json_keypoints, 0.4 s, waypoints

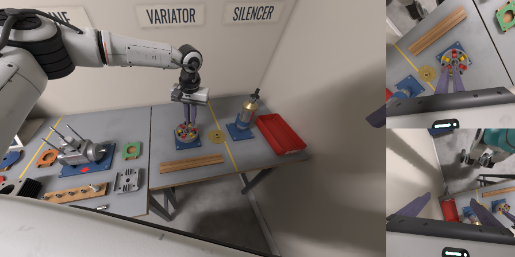R 372 -347 1173, 0 0 -100, 0 100 0, 128. L 520 102 930, 0 0 -100, 7 100 0, 12. Base. Head 11 49. Camera 146 16 1336, 64 13 -76, 20 -98 0
{"right": {"points": [371.5, -346.7, 1293.2, 371.5, -420.6, 1173.1, 371.5, -272.6, 1173.3]}, "left": {"points": [520.7, 102.1, 1050.0, 521.4, 117.5, 930.0, 519.2, 85.5, 930.1]}, "base": [0.0, 0.0, 0.000], "head": [0.199, 0.861]}

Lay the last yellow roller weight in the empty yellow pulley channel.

{"right": {"points": [371.5, -346.9, 1293.1, 371.5, -420.8, 1173.0, 371.5, -272.8, 1173.1]}, "left": {"points": [529.4, 114.7, 1034.2, 531.7, 129.0, 914.3, 527.8, 101.3, 914.2]}, "head": [0.197, 0.860]}
